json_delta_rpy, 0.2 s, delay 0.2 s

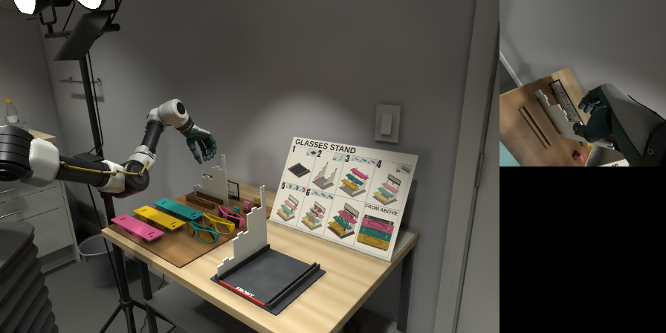R 548 -593 178, -19 -23 -96, 86 -51 -5, 29, tips 14 25 124, 21 69 125, 4 69 125, -13 70 121, -28 71 109. Base. Camera -809 -619 582, 94 -10 -31, -13 -99 -5

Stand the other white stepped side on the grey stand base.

{"arm": {"position": {"x": 0.2, "y": -2.9, "z": -7.3}, "rotation": {"roll": -1.3, "pitch": -0.5, "yaw": -2.1}}}
